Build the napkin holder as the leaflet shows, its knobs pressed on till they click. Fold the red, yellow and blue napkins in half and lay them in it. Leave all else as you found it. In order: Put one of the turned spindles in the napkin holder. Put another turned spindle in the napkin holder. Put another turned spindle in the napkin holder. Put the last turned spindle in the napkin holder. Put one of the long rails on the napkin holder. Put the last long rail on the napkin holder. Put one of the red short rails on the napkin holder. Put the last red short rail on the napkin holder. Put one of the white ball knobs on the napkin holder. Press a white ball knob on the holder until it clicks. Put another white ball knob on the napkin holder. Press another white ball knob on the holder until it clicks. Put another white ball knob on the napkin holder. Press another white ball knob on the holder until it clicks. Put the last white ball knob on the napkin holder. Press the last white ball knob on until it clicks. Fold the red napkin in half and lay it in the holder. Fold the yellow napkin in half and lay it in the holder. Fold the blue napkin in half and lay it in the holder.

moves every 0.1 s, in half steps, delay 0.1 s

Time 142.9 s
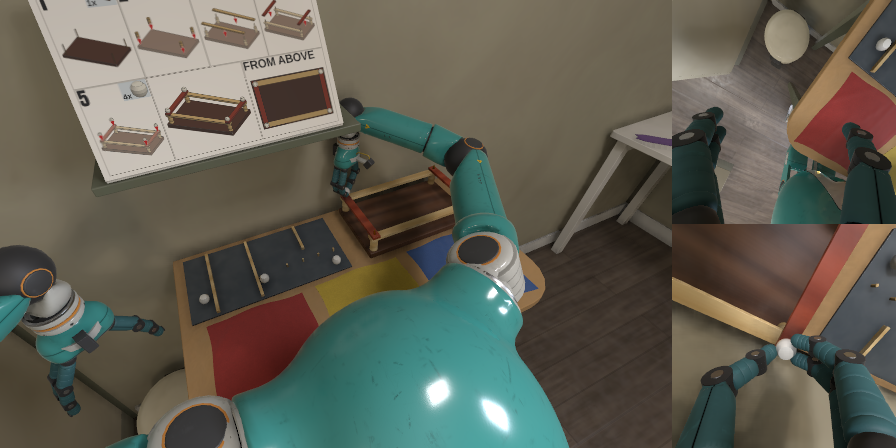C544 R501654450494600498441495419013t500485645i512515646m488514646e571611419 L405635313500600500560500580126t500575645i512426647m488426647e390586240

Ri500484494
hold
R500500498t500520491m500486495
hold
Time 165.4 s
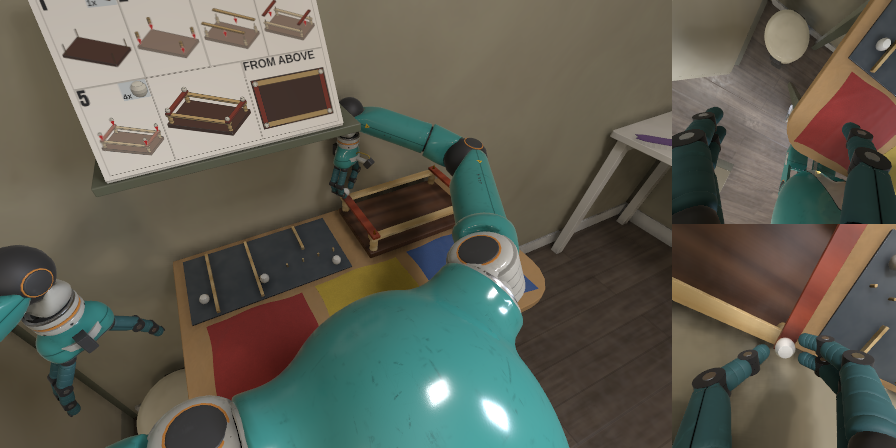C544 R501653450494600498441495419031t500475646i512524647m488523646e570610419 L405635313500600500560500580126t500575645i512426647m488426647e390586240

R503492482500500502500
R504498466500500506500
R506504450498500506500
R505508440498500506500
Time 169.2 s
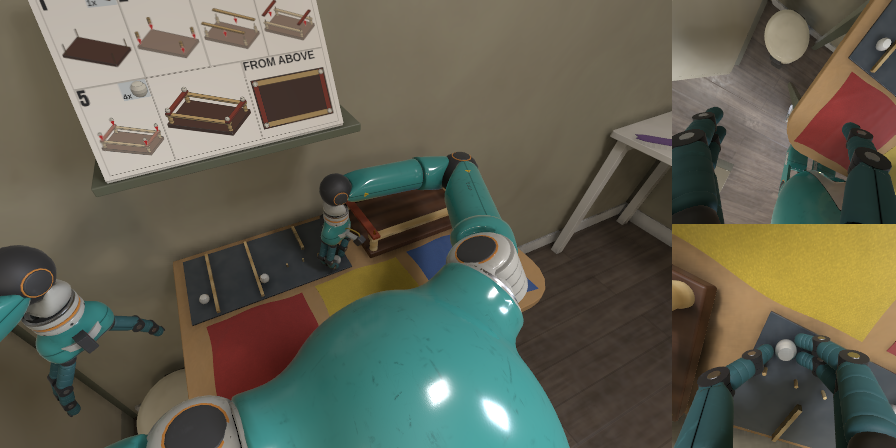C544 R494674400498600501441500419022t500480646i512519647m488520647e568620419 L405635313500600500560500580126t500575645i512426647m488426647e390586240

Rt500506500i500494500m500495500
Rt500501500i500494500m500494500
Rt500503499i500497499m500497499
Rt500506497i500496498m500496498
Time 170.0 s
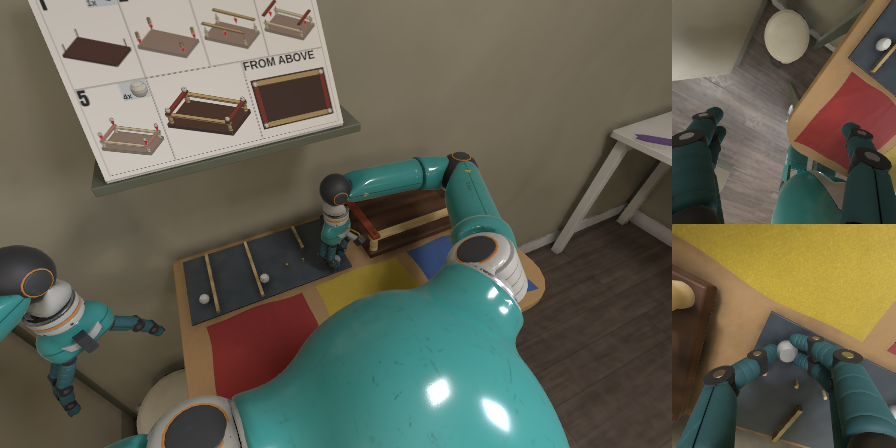C544 R494674401498600502441500419011t500486645i512514647m488515646e568620419 L405635313500600500560500580126t500575645i512426647m488426647e390586240

Rt500508498
hold
hold
R500492500
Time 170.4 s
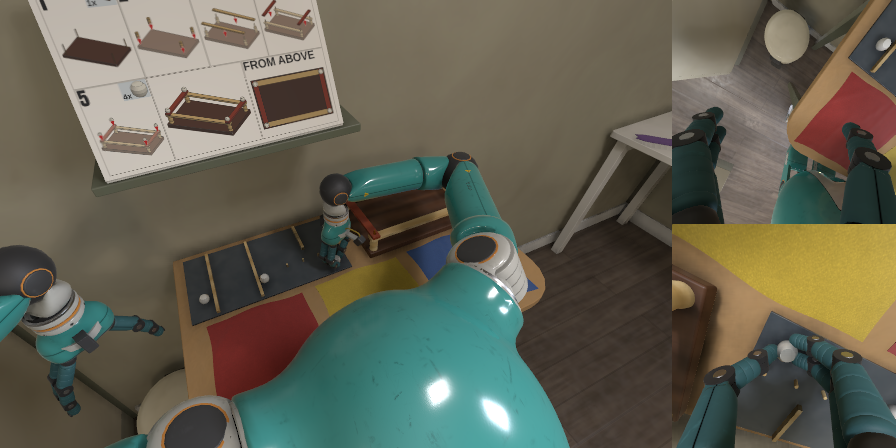C544 R494674401498600502441500419011t500486645i512514647m488515647e568620419 L405635313500600500560500580126t500575645i512426647m488426647e390586240

R500482500
R502474500
R504470500
R510470500500498504500
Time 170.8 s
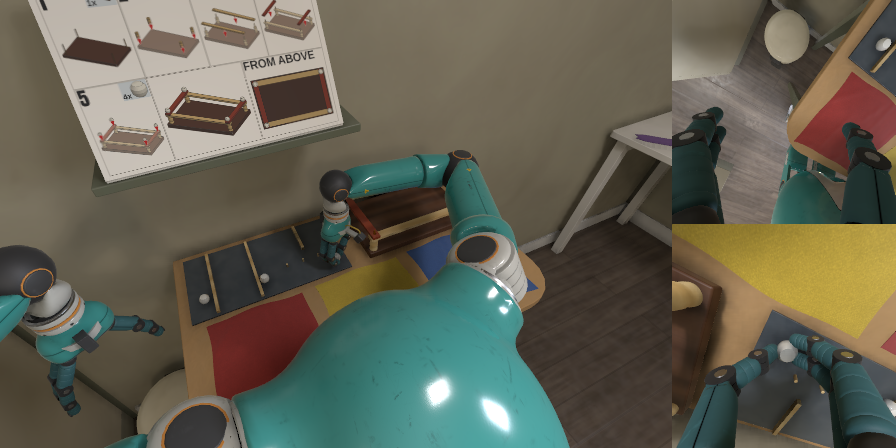C544 R495670401498600502441500419011t500486645i512514647m488515647e568618419 L405635313500600500560500580126t500575645i512426647m488426647e390586240

R518468501498496508500
R528464501498496510500
R534464500499496512500
R536466500499496512500
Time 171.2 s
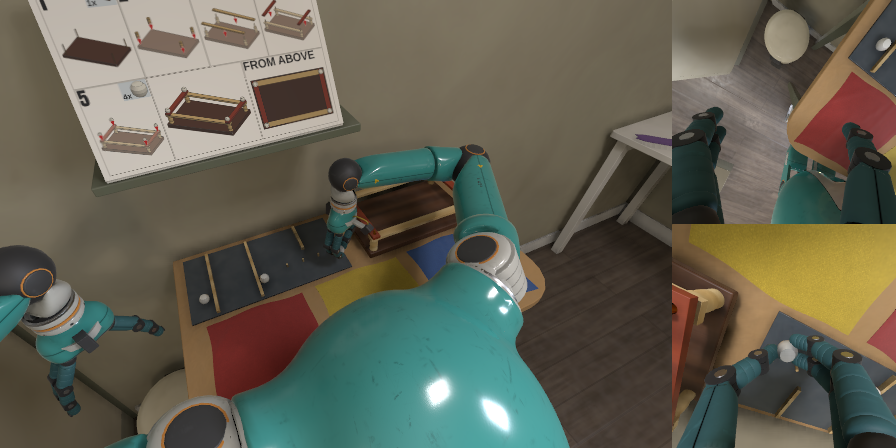C544 R498664401493600501443497418011t500486645i512514647m488515647e575614418 L405635313500600500560500580126t500575645i512426647m488426647e390586240

R534466502498498510500
R532468506
R531472511
R531476513
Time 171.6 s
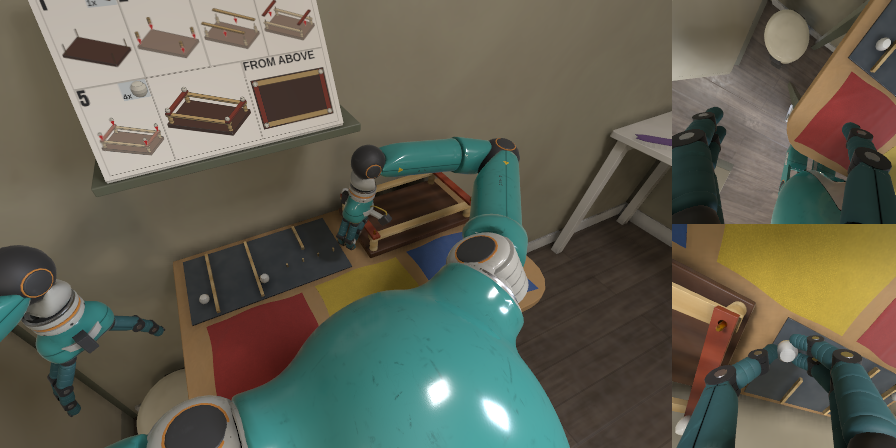C544 R506656401486599500444492417011t500486645i512514647m488515647e589607413 L405635313500600500560500580126t500575645i512426647m488426647e390586240

R531478513
R527484513498500498500
R523492513498500496500
R521498513496500494500
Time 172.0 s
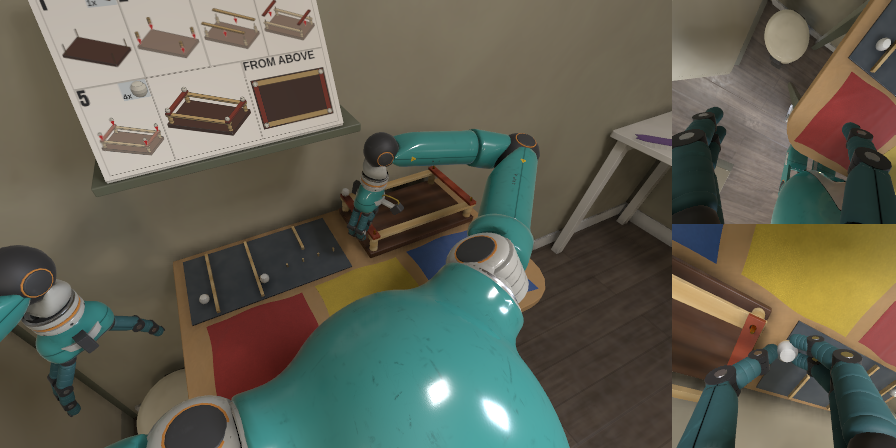C544 R512652404486599500444492417011t500486645i512514647m488515647e594604410 L405635312500600500560500580126t500575645i512426647m488426647e390586240

R521500513496500494500
R521500513496500494500
R521500513496500492500
R521502513496500492500
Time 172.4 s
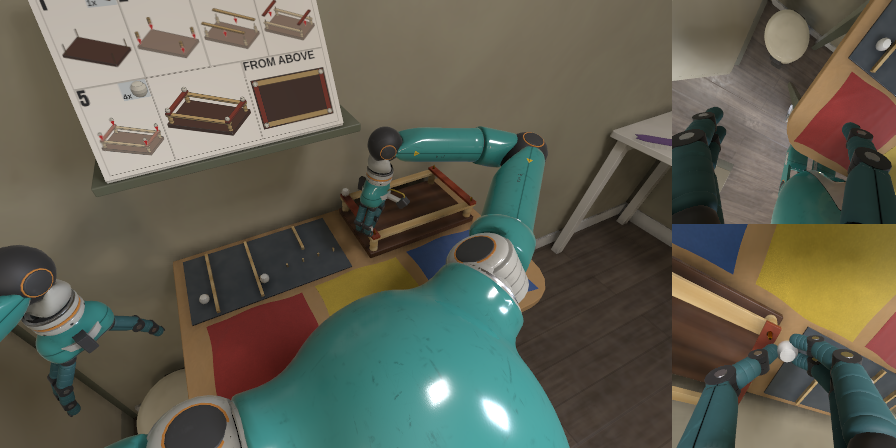C544 R516652407490599497444492417011t500486645i512514647m488515647e597603409 L405635313500600500560500580126t500575645i512426647m488426647e390586240

R517502511
R510500506498500498500
hold
R500500500
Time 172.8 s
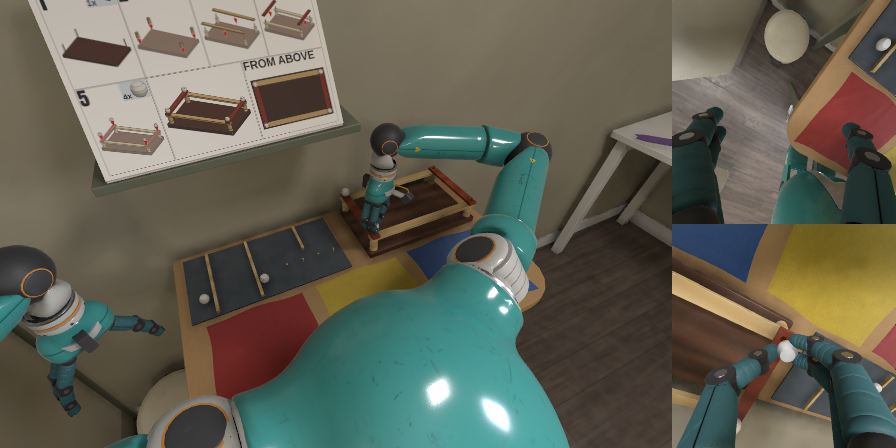C544 R520652409494600494444492418011t500486645i512514647m488515647e598602408 L405635313500600500560500580126t500575645i512426647m488426647e390586240

hold
hold
R500502500502500498500
R500504500
R500506500502500498500
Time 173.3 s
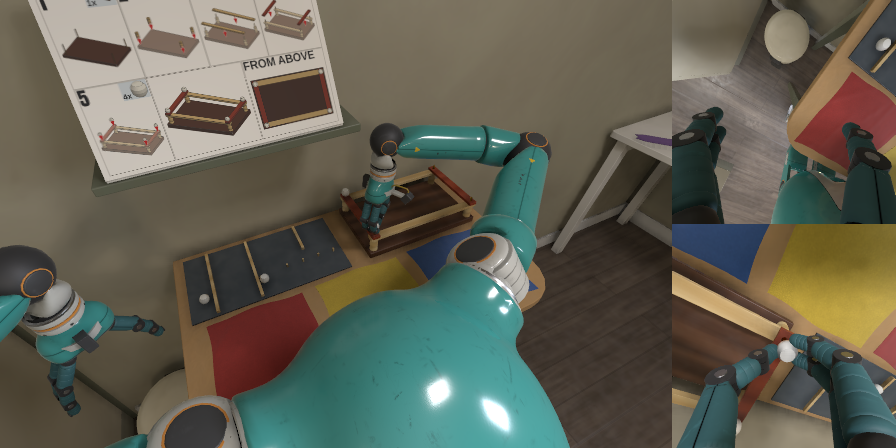C544 R520652409495600495444493417011t500486645i512514647m488515647e597603408 L405635313500600500560500580126t500575645i512426647m488426647e390586240

R500506500502500498500
R500506498502500498500
R500506500
R502506500
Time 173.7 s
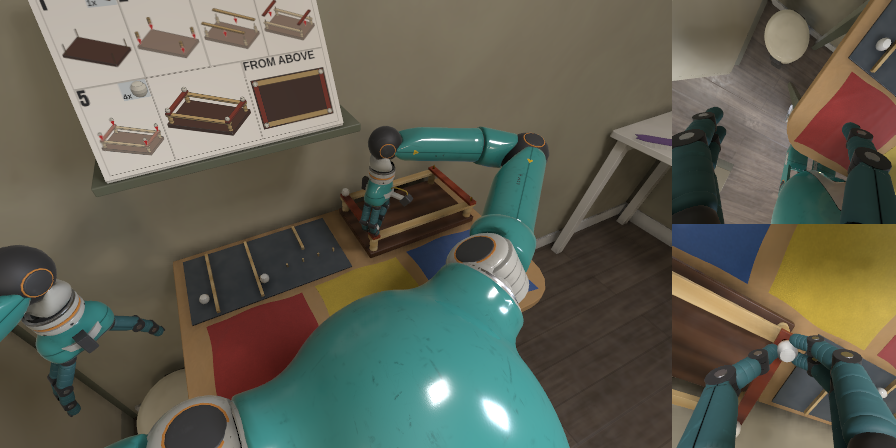C544 R520654409496600496444495417011t500486645i512514647m488515647e597603409 L405635313500600500560500580126t500575645i512426647m488426647e390586240

R500506500
R500506500
R500506500
R500506500
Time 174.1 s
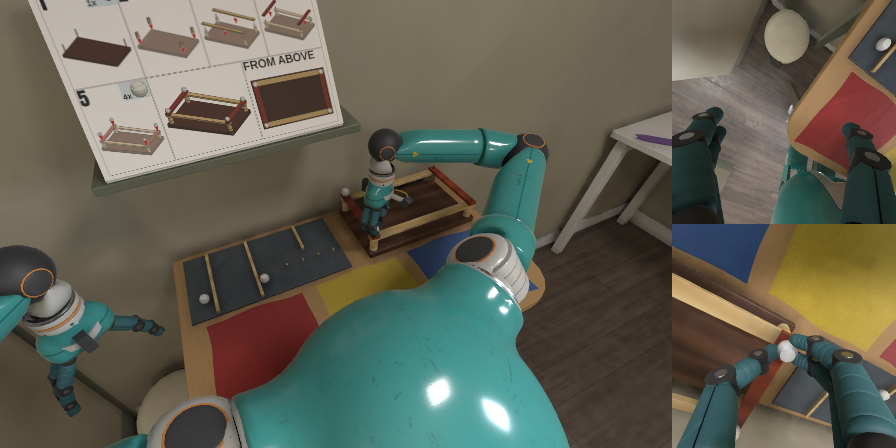C544 R520655409496600496444495417011t500486645i512514647m488515647e597604408 L405635313500600500560500580126t500575645i512426647m488426647e390586240

R500504500i500492497
R500502500
hold
hold
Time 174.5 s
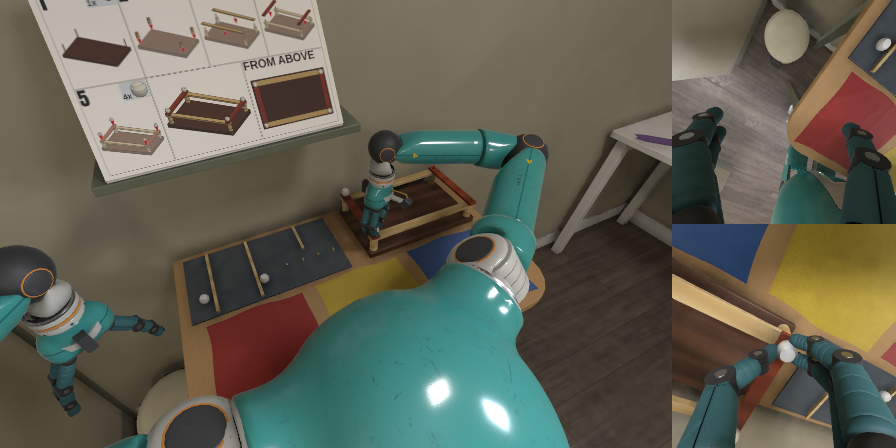C544 R520655409496600496444495417011t500486646i512514647m488515647e597604408 L405635313500600500560500580126t500575645i512426647m488426647e390586240

Rt500504499i500496499m500497499
Rt500501500i500500501m500500501
Rt500499500i500502500m500502500
Rt500497500i500503500m500503500
Rt500496499i500504499m500504499
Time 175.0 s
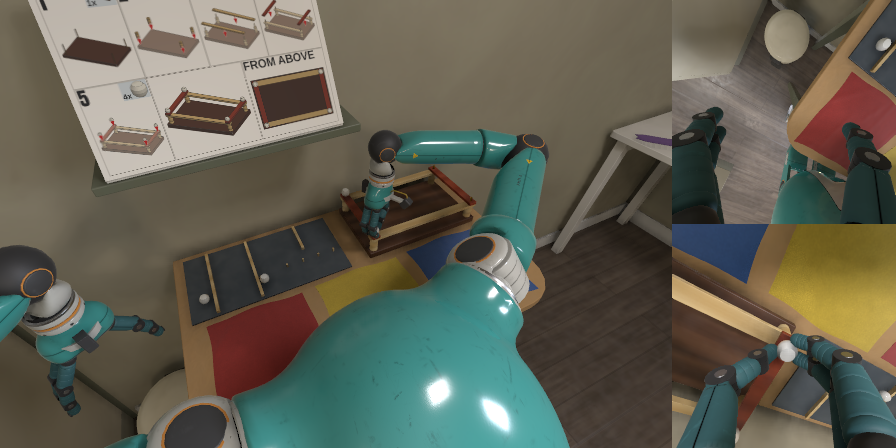C544 R520655409496600496444495417014t500485646i512515647m488516647e597604408 L405635313500600500560500580126t500575645i512426647m488426647e390586240

hold
hold
Rt500498500m500501500
Rm500499500
Rm500499500
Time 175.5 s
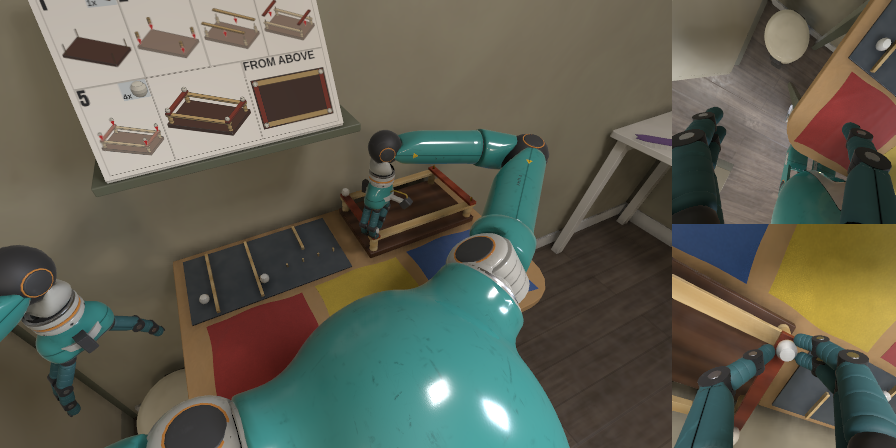C544 R520655409496600496444495417022t500480645i512519647m488519646e597604408 L405635313500600500560500580126t500575645i512426647m488426647e390586240

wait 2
R500498500
R500494500
R500488500
R500484500
R498484500
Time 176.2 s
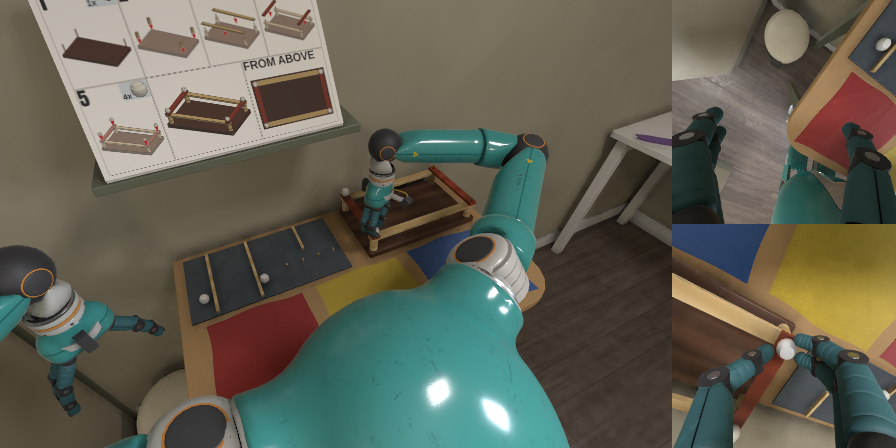C544 R520654409496600496444495417022t500480645i512519647m488519646e597603408 L405635313500600500560500580126t500575645i512426647m488426647e390586240

R498486500
R498488498
R498492498
R498496498
